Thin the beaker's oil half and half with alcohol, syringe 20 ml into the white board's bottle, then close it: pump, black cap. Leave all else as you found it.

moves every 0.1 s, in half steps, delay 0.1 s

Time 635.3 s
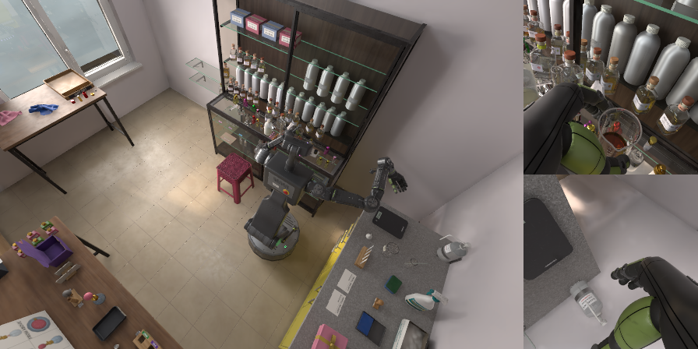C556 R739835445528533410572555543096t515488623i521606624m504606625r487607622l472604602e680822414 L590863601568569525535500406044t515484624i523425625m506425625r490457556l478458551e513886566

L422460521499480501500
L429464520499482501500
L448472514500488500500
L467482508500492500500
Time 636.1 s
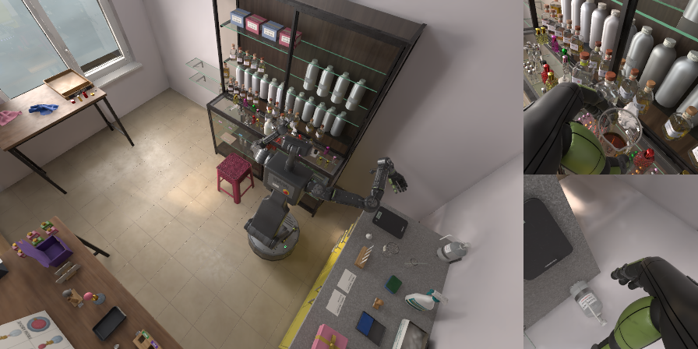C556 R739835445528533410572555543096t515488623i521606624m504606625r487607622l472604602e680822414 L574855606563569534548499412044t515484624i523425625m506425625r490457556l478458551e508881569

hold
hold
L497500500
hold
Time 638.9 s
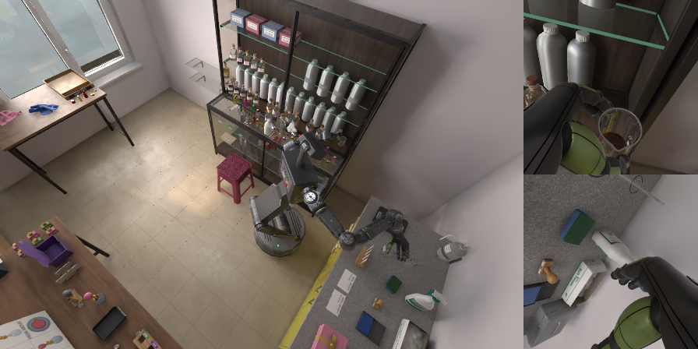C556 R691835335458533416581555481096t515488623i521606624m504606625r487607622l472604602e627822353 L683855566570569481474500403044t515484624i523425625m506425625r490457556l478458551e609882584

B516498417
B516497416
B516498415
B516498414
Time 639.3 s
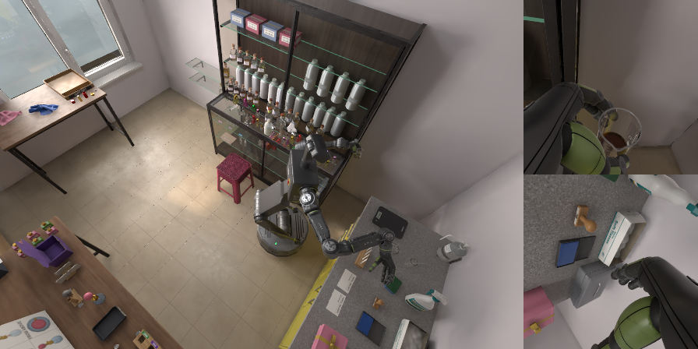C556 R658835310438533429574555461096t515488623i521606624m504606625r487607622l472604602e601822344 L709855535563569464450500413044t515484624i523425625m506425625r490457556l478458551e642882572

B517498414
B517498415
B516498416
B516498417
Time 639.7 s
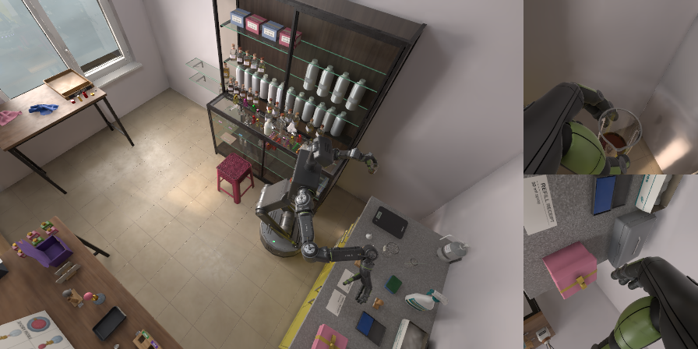C556 R620835293422533448561555443096t515488623i521606624m504606625r487607622l472604602e573822342 L727855498551569449430500429044t515484624i523425625m506425625r490457556l478458551e672882551

B516498418
B515498420
B515498422
B515498424
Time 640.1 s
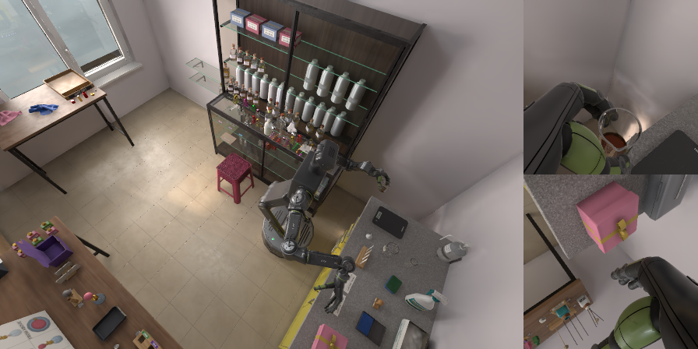C556 R580835288411533468546555430096t515488623i521606624m504606625r487607622l472604602e546822346 L734855460537569438414500448044t515484624i523425625m506425625r490457556l478458551e694882525

B514499426
B513499429
B513499432
B513498436
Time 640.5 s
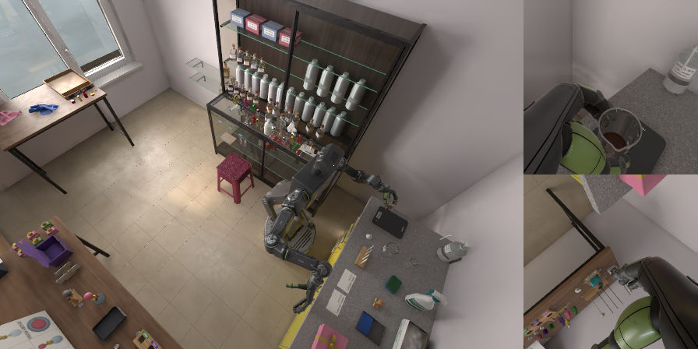C556 R545835292406533489529555422096t515488623i521606624m504606625r487607622l472604602e525822356 L733855425523569431405500468044t515484624i523425625m506425625r490457556l478458551e708882497

B512499439
B511499443
B510499447
B509499452
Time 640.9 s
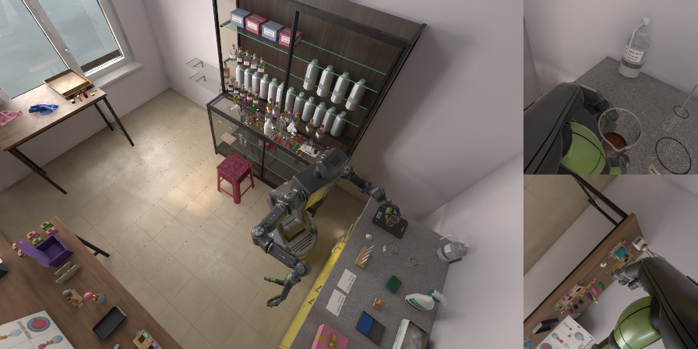C556 R517835300406533505515555418096t515488623i521606624m504606625r487607622l472604602e509822366 L726855398510569428401500486044t515484624i523425625m506425625r490457556l478458551e714882474

B509499456
B508499460
B507500465
B505500470
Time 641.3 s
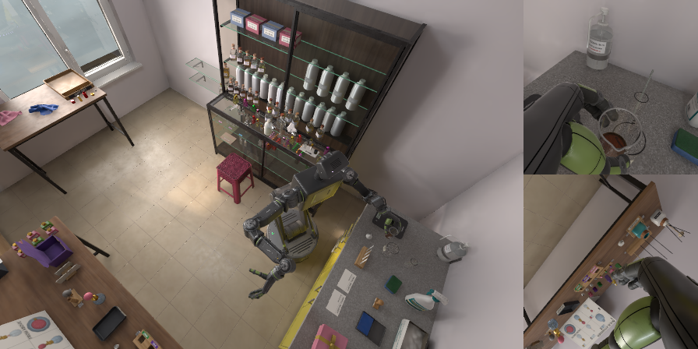C556 R499835308407533517505555417096t515488623i521606624m504606625r487607622l472604602e499822375 L719855380501569428400500498044t515484624i523425625m506425625r490457556l478458551e716882457

B505500475
B504500480
B503500485
B502499491
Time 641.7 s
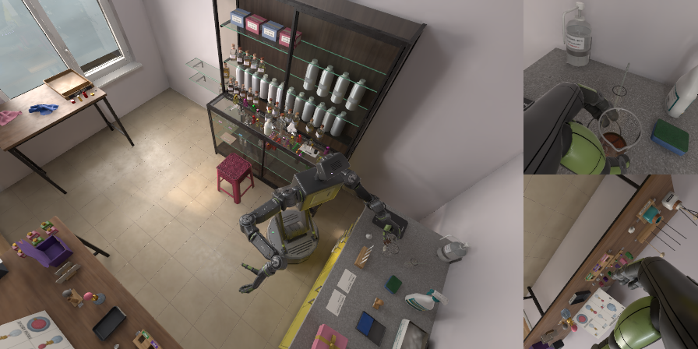C556 R490835314408533523499555417096t515488623i521606624m504606625r487607622l472604602e495822381 L714855371497569428400500504044t515484624i523425625m506425625r490457556l478458551e716882448

B501499496
hold
hold
hold
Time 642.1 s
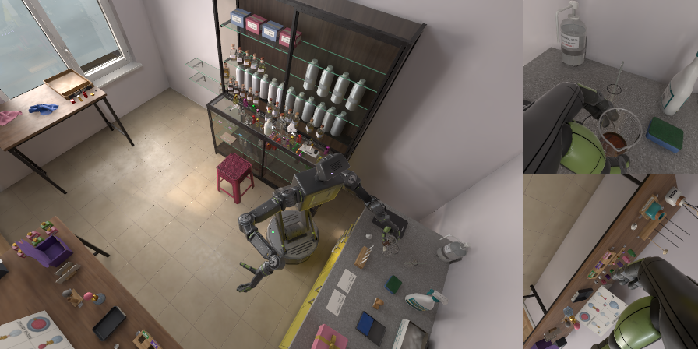C556 R489835314409533524499555417096t515488623i521606624m504606625r487607622l472604602e494822381 L713855370496569428400500505044t515484624i523425625m506425625r490457556l478458551e716882447

hold
hold
hold
L512500505500496500500
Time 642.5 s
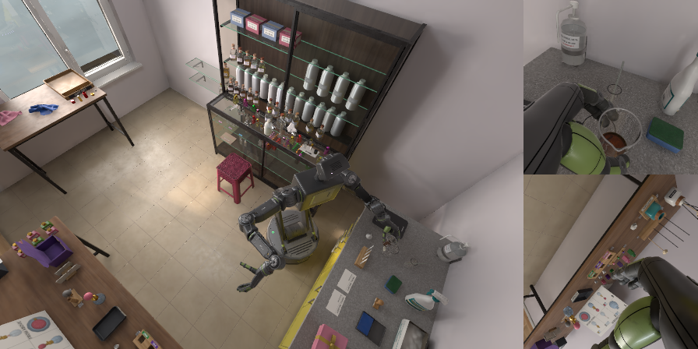C556 R489835314409533523499555417096t515488623i521606624m504606625r487607622l472604602e494822381 L713855370496569428400500505044t515484624i523425625m506425625r490457556l478458551e716882447

L528502510500492500500
L553508514500488500500
L574512520500482500500
L585514523500478500500
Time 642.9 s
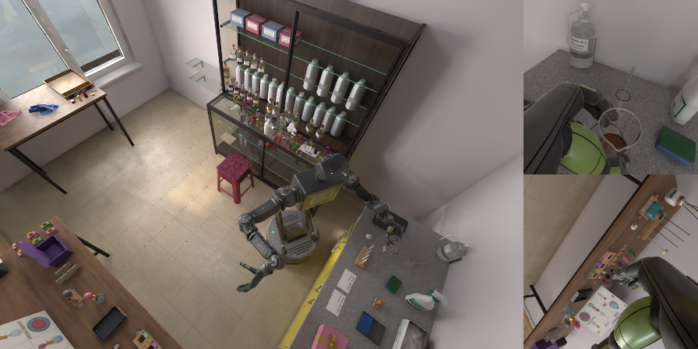C556 R489835314409533523499555417096t515488623i521606624m504606625r487607622l472604602e494822381 L724857373503569428400500496044t515484624i523425625m506425625r490457556l478458551e718882452

L591514524500476500500e513496539
L592514522500476500500e513494536
L592516522500476500500e511496530
L589520522500476500500e507498526
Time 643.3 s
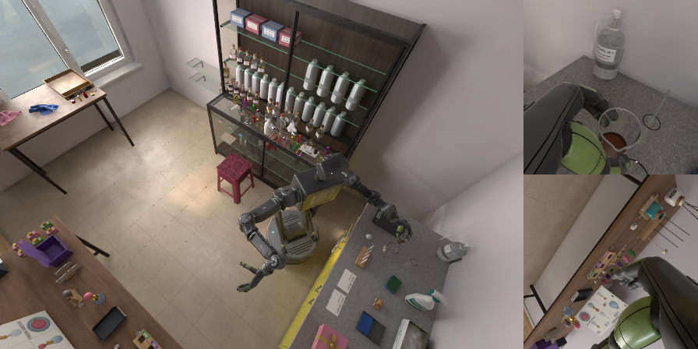C556 R489835314409533523499555417096t515488623i521606624m504606625r487607622l472604602e494822381 L744861377515570430402500478044t515484624i523425625m506425625r490457556l478458551e720881460

L589524522499476499500e504498523
L587530522499476499500e500500521
L585538521500476500500e499502517
L582542520500478500500
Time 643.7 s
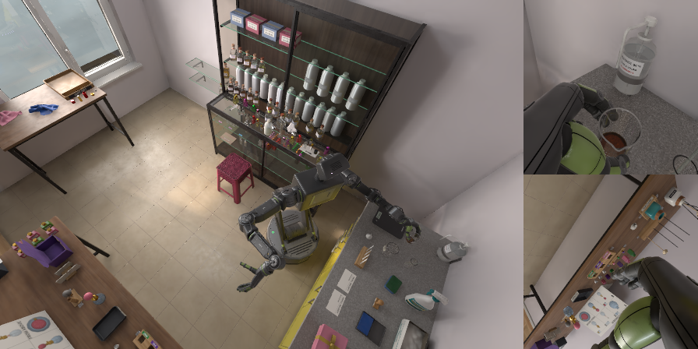C556 R489835314409533523499555417096t515488623i521606624m504606625r487607622l472604602e494822381 L764868381528569433408500462044t515484624i523425625m506425625r490457556l478458551e721881464

L581544519500478500500
L581542519500478500500
L581542519500478500500
L577540517500480500500e503496492
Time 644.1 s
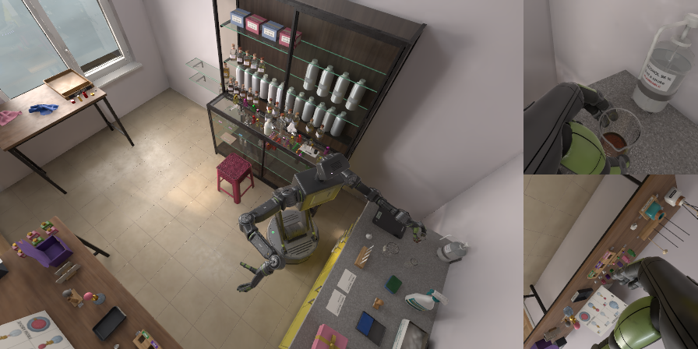C556 R489835314409533523499555417096t515488623i521606624m504606625r487607622l472604602e494822381 L783878385538570439415500447044t515484624i523425625m506425625r490457556l478458551e720882465

L568536517499482499500e505494490
L552526513499486499500e503496489
L531516507500490500500
L512506505
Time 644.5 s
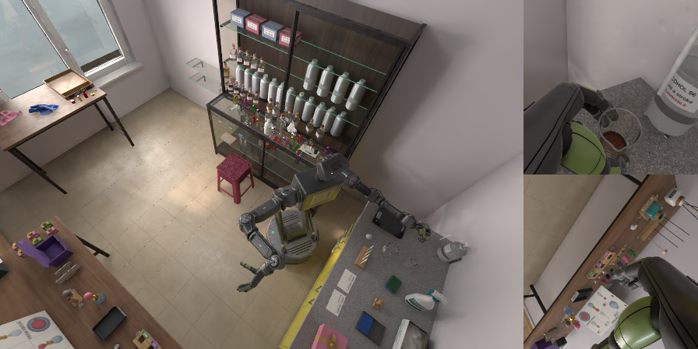C556 R489835314409533523499555417096t515488623i521606624m504606625r487607622l472604602e494823381 L795885388544570444421500438044t515484624i523425625m506425625r490457556l478458551e721881463

hold
hold
hold
hold
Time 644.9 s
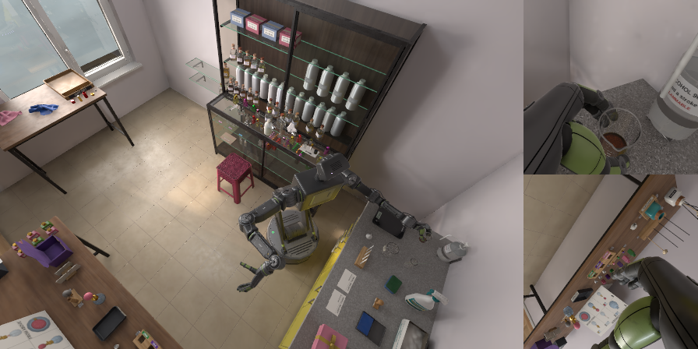C556 R489835314409533523499555417096t515488623i521606624m504606625r487607622l472604602e494822381 L795885388544570444422500438044t515484624i523425625m506425625r490457556l478458551e721881463

hold
L499496501
hold
hold
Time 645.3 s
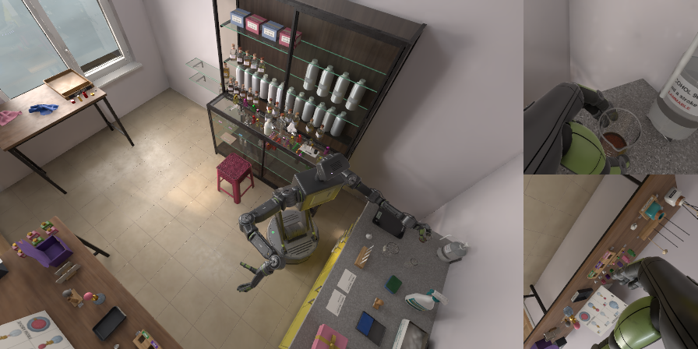C556 R489835314409533523499555417096t515488623i521606624m504606625r487607622l472604602e494822381 L795885388544570444422500438044t515484624i523425625m506425625r490457556l478458551e721881462

L499498501
hold
L500498500
L509500495
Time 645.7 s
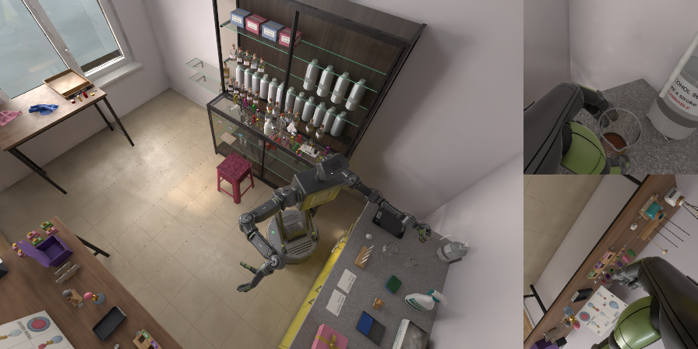C556 R489835314409533523499555417096t515488623i521606624m504606625r487607622l472604602e494822381 L795885388544570444422500438044t515484624i523425625m506425625r490457556l478458551e721881462

L519504488
L536508474
L548514463
L544518469
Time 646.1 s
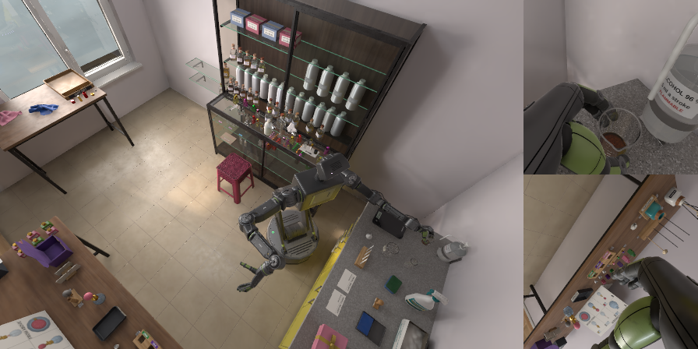C556 R489835314409533523499555417096t515488623i521606624m504606625r487607622l472604602e494822381 L802887382544570444422500438044t515484624i523425625m506425625r490457556l478458551e721879455

L530518479
L515514492
L503510500
hold
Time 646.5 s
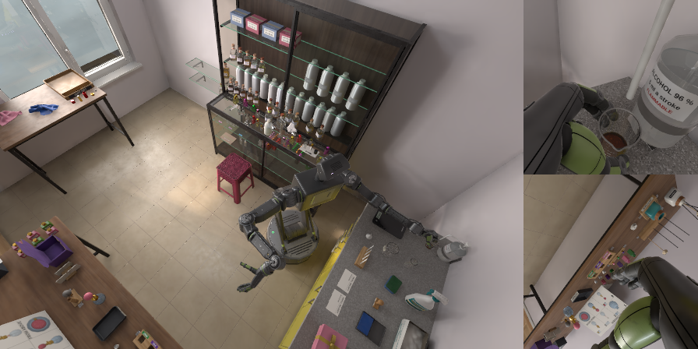C556 R489835314409533523499555417096t515488623i521606624m504606625r487607622l472604602e494823381 L806891379544570444421500438044t515484624i523425625m506425625r490457556l478458551e721877451

hold
hold
hold
L500502503
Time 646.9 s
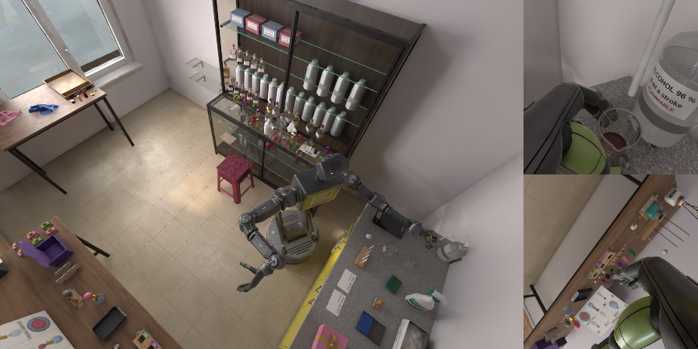C556 R489835314409533523499555417096t515488623i521606624m504606625r487607622l472604602e494822381 L806891379544570444421500438044t515484624i523425625m506425625r490457556l478458551e721878451

L500506503
L500508503
L500510503
L500498503
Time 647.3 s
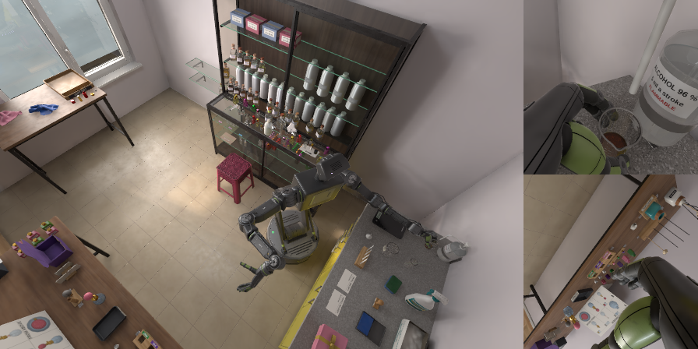C556 R489835314409533523499555417096t515488623i521606624m504606625r487607622l472604602e494822381 L806892379545569443421500438044t515484624i524425625m506425625r490457556l478458551e721878451

Lt500479496m501510497
hold
hold
hold
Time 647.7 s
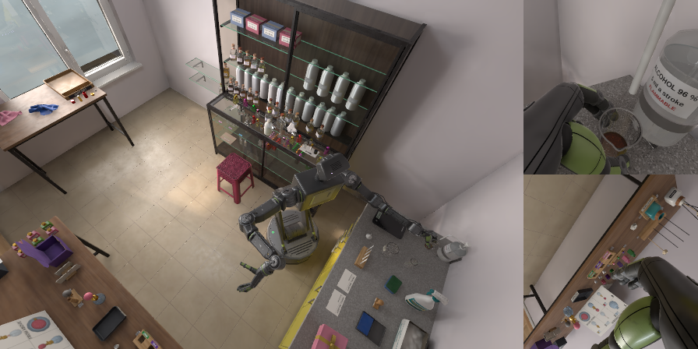C556 R489835314409533523499555417096t515488623i521606624m504606625r487607622l472604602e494822381 L806892379544570444421500438044t515484624i524425625m507425625r490457556l478458551e721878451

hold
Lt500485498i499507499m500507498
Lt500496500i500502500m500502500
Lt500501500i500499500m500499500
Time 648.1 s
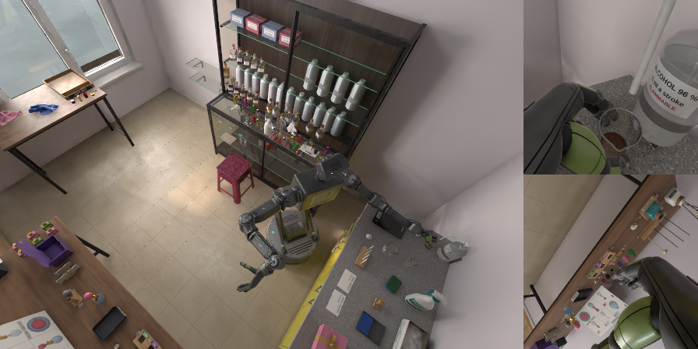C556 R489835314409533523499555417096t515488623i521606624m504606625r487607622l472604602e494822381 L806892379544570444422500438045t515485624i524425625m507425625r490457556l478458551e721878451

Lt500503500i500497500m500497500
Lt500505500i500494500m500493500
Lt500508500i500490500m499489500r500501502l500501501
L499498501t500505500i500493500m499492500r500502506l501502505
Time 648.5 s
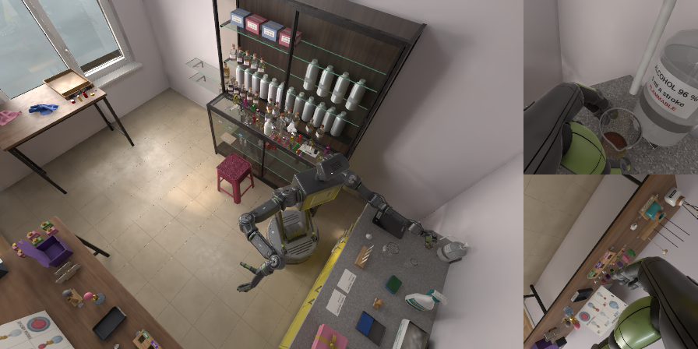C556 R489835314409533523499555417096t515488623i521606624m504606625r487607622l472604602e494822381 L806892379544570444422500438056t515490625i524419625m507418625r490457556l478458551e721878451

Lm499496500r500501505l500502504
L498496504r500501503l501502506
L495492507t500499500r500502503
L491484514r500502504l501501504
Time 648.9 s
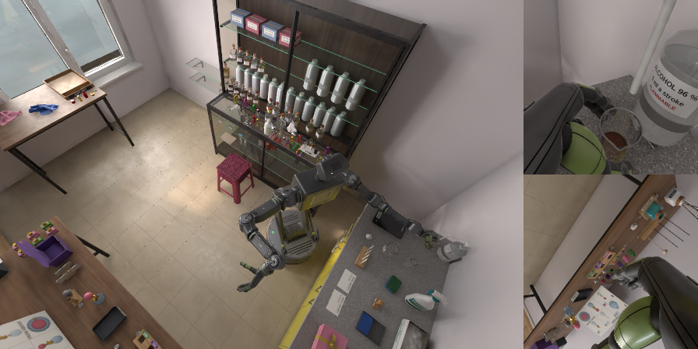C556 R489835314409533523499555417096t515488623i521606624m504606625r487607622l472604602e494822381 L806891380544570444421500438062t515492624i524415625m506414625r490460562l479461558e721878451

L485474522r500501503
L481468527r500500502
L484472525r500499501
L491480516r500499501
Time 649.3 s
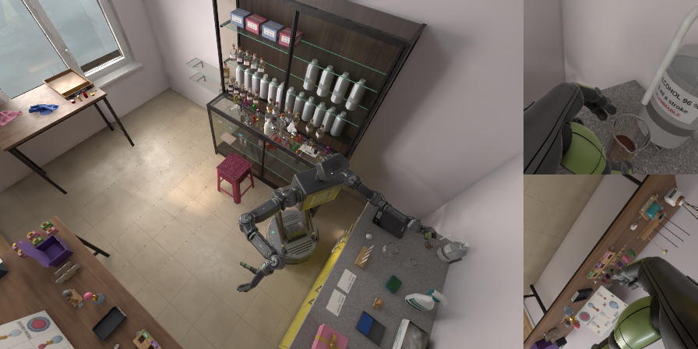C556 R489835314409533523499555417096t515488623i521606624m504606625r487607622l472604602e494822381 L802886384545570444422500438062t515492624i524415625m506414625r490460565l479461559e721879456

L505488514497502503500
L517486519493504507500r500500501
L533480535488506513500
L546472545485510516500
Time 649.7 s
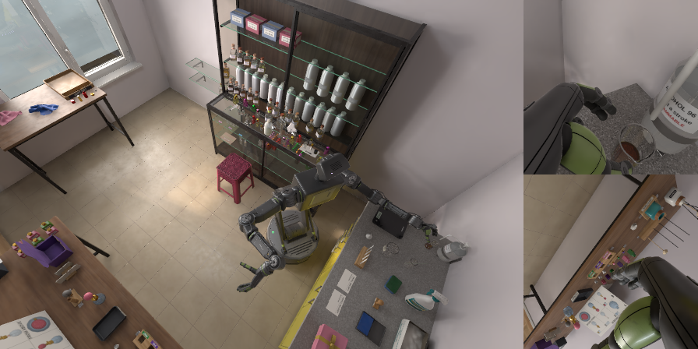C556 R489835314409533523499555417096t515488623i521606624m504606625r487607622l472604602e494822381 L806883388539569439420492440062t515492624i524415625m506414625r490460566l479461559e723877459

L555462550482512516500
L558454547481514514500e528458523
L556442536483516505500
L552430523486516494500
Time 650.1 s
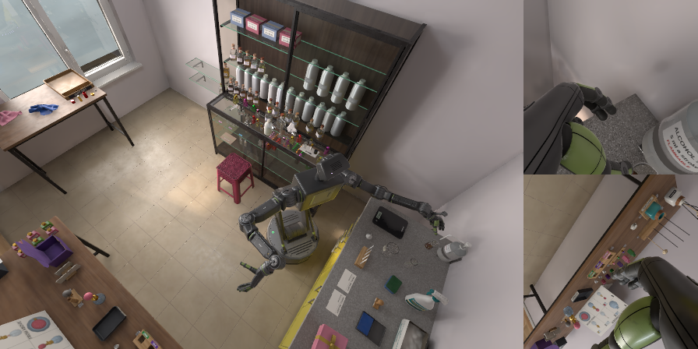C556 R490835314409533523499555417096t515488623i521606624m504606625r487607622l472604602e494823381 L819871398525562426415478453062t515492624i524415625m506414625r490460566l479461559e729869464

L549422510488516484500
L548416503490516477500
L548416500492516475500
L550422499496514477500
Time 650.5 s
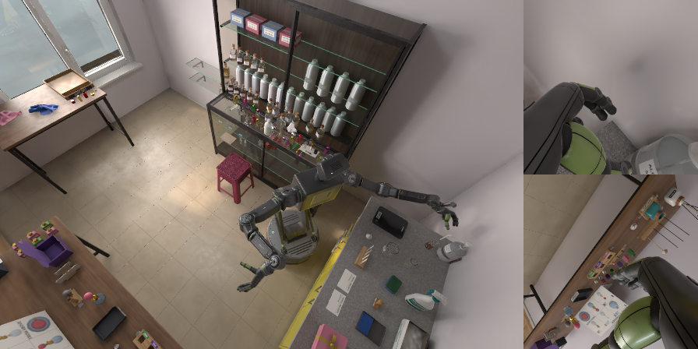C556 R490835314409533523499555417096t515488623i521606624m504606625r487607622l472604602e494823381 L829856398524553419408487464062t515492624i524415625m506414625r490460566l479461559e733859462

L551442497507508483500
L548460494515504490500
L524470476512502495500
L493474453504502496500
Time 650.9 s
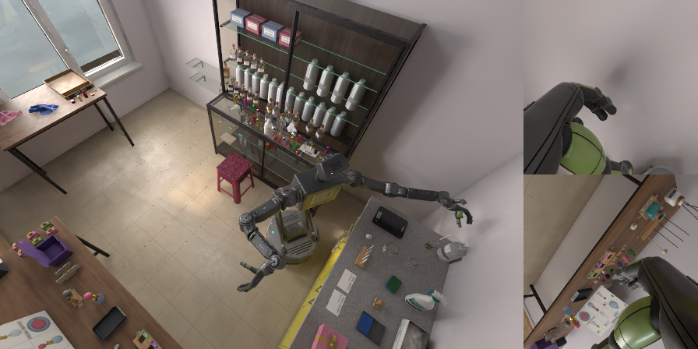C556 R490835314409533523499555417096t515488623i521606624m504606625r487607622l472604602e494823381 L838846395524556421405497469062t515492624i524415625m506414625r490460566l479461559e735843452

L470476433498504494500
L455478425492504494500
L448480420488506495500
L447478419486506496500
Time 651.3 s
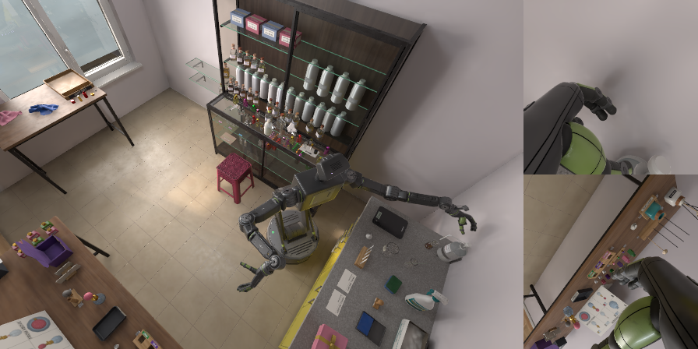C556 R489835314409533523499555417096t515488623i521606624m504606625r487607622l472604602e494823381 L830842379524552418404499472062t515492624i524415625m506414625r490460566l479461559e733847446

L451478423486506496500
L455480428488506495500
L465484446490504495500
L476490467495504497500
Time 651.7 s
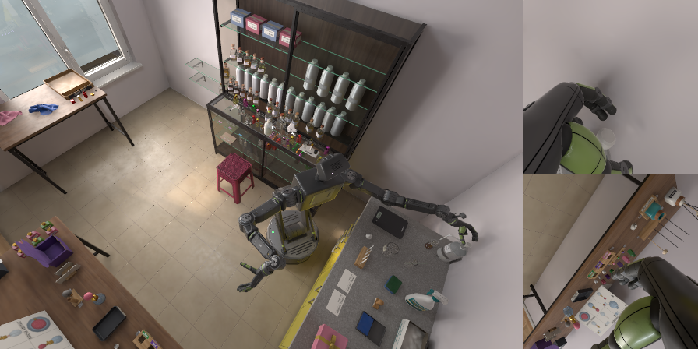C556 R489835314409533523499555417096t515488623i521606624m504606625r487607622l472604602e494823381 L820838363522543413403500476062t515492624i524415625m506414625r490460566l479461559e730851440

L488494487
hold
L500498503499500501500
hold
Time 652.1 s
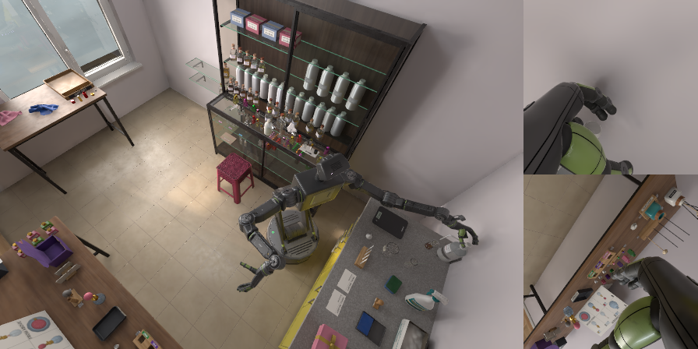C556 R489835314409533523499555417096t515488623i521606624m504606625r487607622l472604602e494823381 L819837361521542412403500477062t515492625i524415625m506414625r490460566l479461559e729851439

hold
L496506504
L494520508
L497532508e499522517
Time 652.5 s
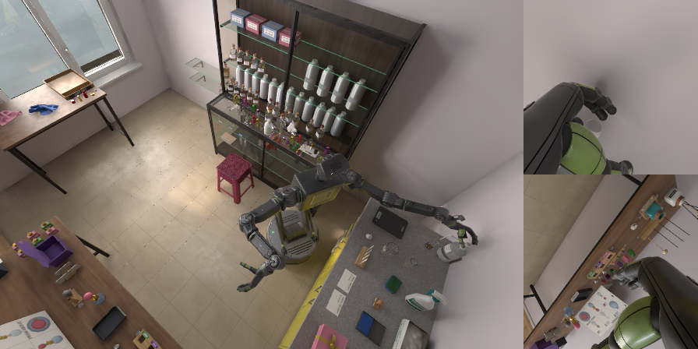C556 R489835314409533523499555417096t515488623i521606624m504606625r487607622l472604602e494823381 L818839361521542412403500477062t515492625i524415625m506414625r490460566l479461559e729853440

L498536504
L500538503
L499540501
L500544500m498500500
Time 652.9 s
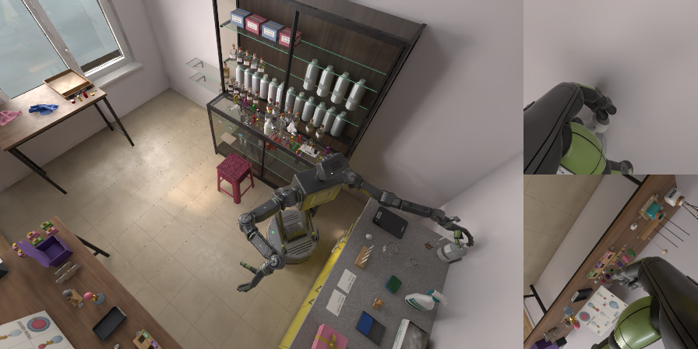C556 R489835314409533523499555417096t515488623i521606624m504606625r487607622l472604602e494822381 L818846362522541411403501477062t515492624i524415625m509414625r490460566l479461559e729857443

L500546500
L501544499m497502500
L503540497m496502500
L503536497m495503501
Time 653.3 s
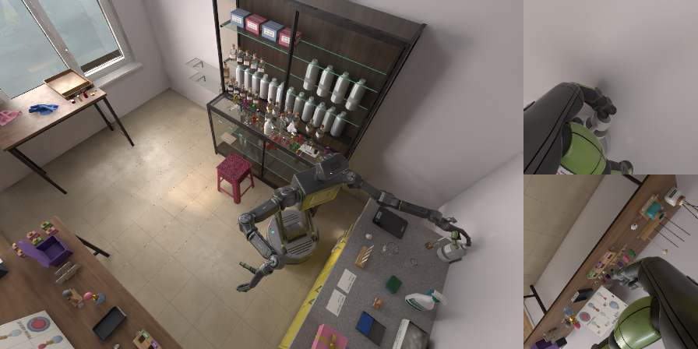C556 R489835314409533523499555417096t515488623i521606624m504606625r487607622l472604602e494822381 L818849362522540411403503477062t515492624i524415625m511413625r490460566l479461559e728860443

L503534497m494503501l499500501
Lm493503501
L503534497
Lm492504500
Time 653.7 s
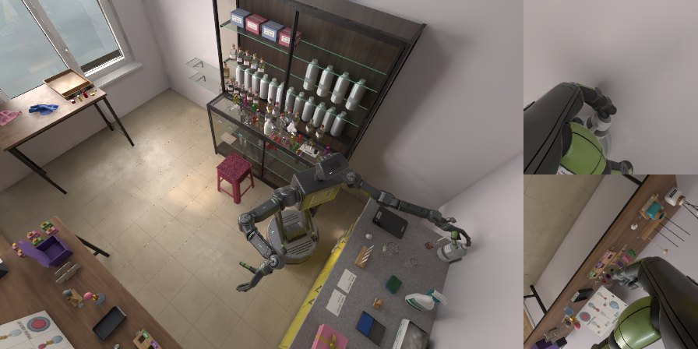C556 R489835315409533523499555417096t515488623i521606624m504606625r487607622l472604602e494822381 L818849362522540411403504477062t515492624i524415625m511413625r490460566l479461559e728860444

Lm491504500
Lm491505500
Lm491505500
Lm491505500
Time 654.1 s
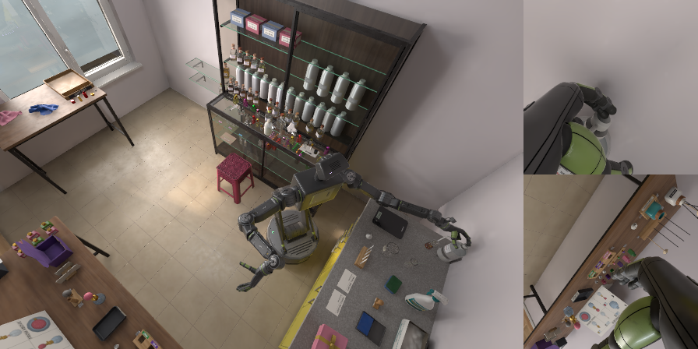C556 R489835315409533523499555417096t515488623i521606624m504606625r487607622l472604602e494822381 L818849362522539411403504477062t515492624i524415625m510413625r490460566l478461560e728860444

Lm490506500
hold
Lm490506500
Lm490507500
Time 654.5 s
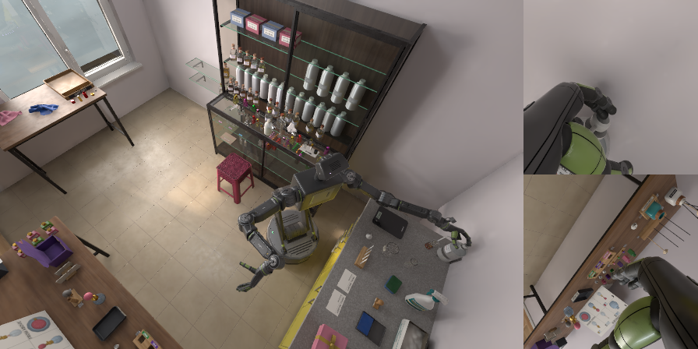C556 R489835315409533523499555417096t515488623i521606624m504606625r487607622l472604602e494822381 L818848362523539411403505477062t515492624i524415625m508413625r490460566l478461560e728860444

L503524497m490507500l501500500
L503506497
L501490499m491508499
L500480500
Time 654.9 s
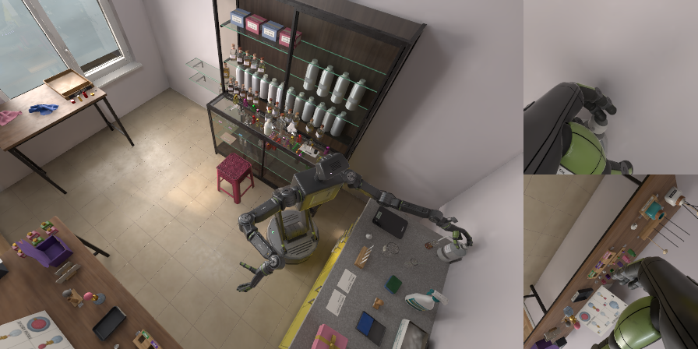C556 R489835314409533523499555417096t515488623i521606624m504606625r487607622l472604602e494822381 L818844362522540411403503477061t515492624i524415625m502415626r490460566l479461560e728858442

L499478501m495506499
L497482503m498504499
L497500503m500502500
L499522501m501500500
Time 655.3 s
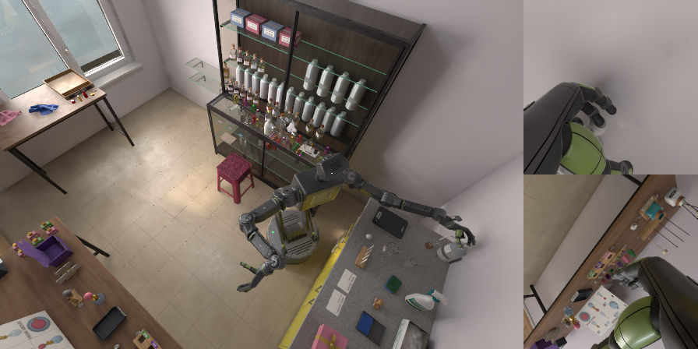C556 R489835314409533523499555417096t515488623i521606624m504606625r487607622l472604602e494822381 L818842362521542412403501477059t515492624i524415625m499419625r490460566l479461560e729855441

L501536501m501499500
L500544500m501498500
L500548500m500496501
L501550499m500496501
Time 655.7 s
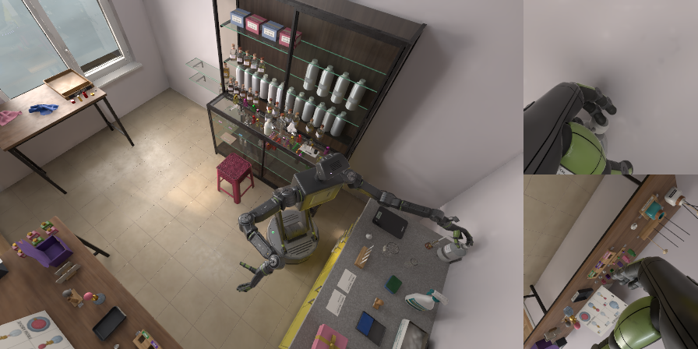C556 R489835314409533523499555417096t515488623i521606624m504606625r487607622l472604602e494822381 L818847362522540411403502477059t515491625i524415625m505419624r490460566l479461560e728858443

L503548497m498495502
L503544497m498495502
L504542496m497494502
Lm496494502
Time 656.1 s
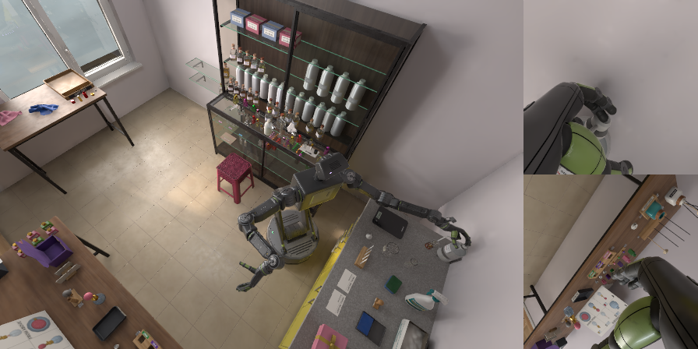C556 R488835315409533523499555417096t515488623i521606624m504606625r487607622l472604602e494822381 L817848363523539411403504477060t515491625i524415625m509418624r490460566l479461560e728860443

L506524495m495493502
L506506495
L506488495m494492503
L506478495m494491503
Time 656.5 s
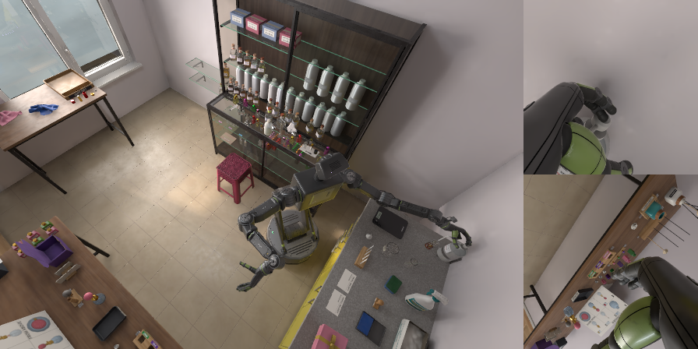C556 R489835315409533523499555417096t515488623i521606624m504606625r487607622l472604602e494822381 L818845362522541411403502477061t515491625i524415625m507417625r490460566l479461560e728858442

L503476497m494492502
L501480499
L500498503e505492503
L501520504m499498500
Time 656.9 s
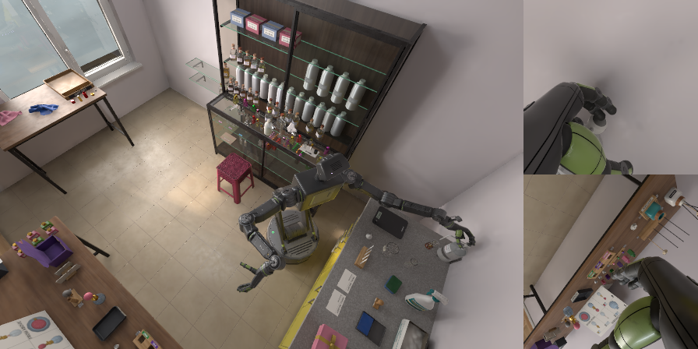C556 R489835314409533524499555417096t515488623i521606624m504606625r487607622l472604602e494822381 L818842361521542412403501477064t515491625i524415625m502410627r490460566l479461560e729855441

L501534504m501500499
L500542503m500501499
L501546501m499501499
L503548500m498503500
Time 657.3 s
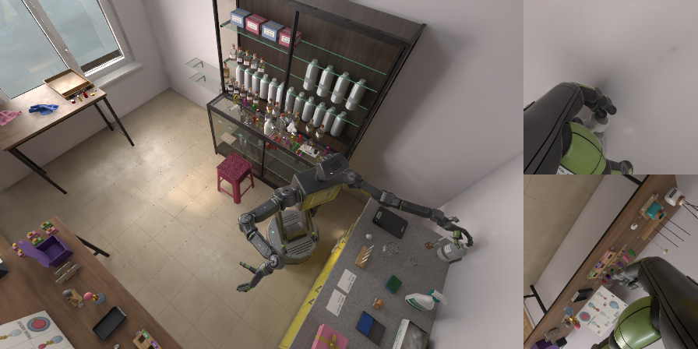C556 R489835314409533523499555417096t515488623i521606624m504606625r487607622l472604602e494822381 L818846362522540411403502477064t515492624i524415625m507410625r490460566l479461560e728858443

L503546500m497504500
L503542500m495504500
L503538500m495505500l499500500
Lm494506500
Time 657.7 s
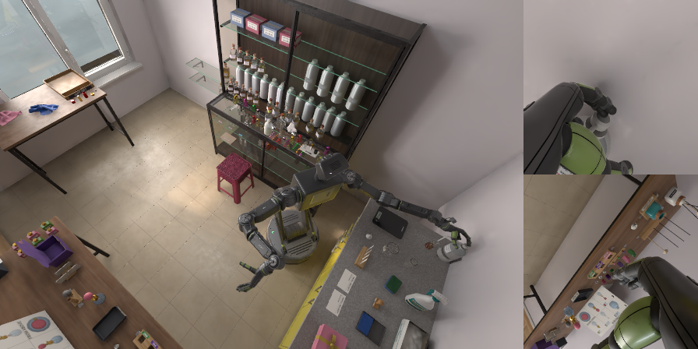C556 R489835314409533523499555417096t515488623i521606624m504606625r487607622l472604602e494822381 L818849362522540411403504477064t515492624i524415625m510411625r490460566l480461559e728860444

L504522499m492506500
L503502497m491507500
L501484499m491508500
L500476500m493508500
